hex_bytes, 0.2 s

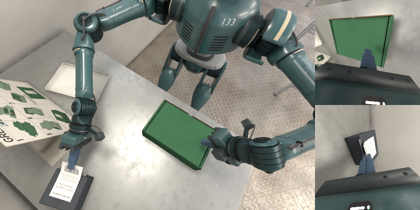R -263 572 34, -21 50 -84, -13 -86 -49, 0. L 206 525 109, -31 90 31, 63 44 -64, 0. Base. Camera 670, 6 90 43, 100 -6 0

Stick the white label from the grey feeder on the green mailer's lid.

80491C7A6800800800FFF7868AE7888C9889874FF6800800800
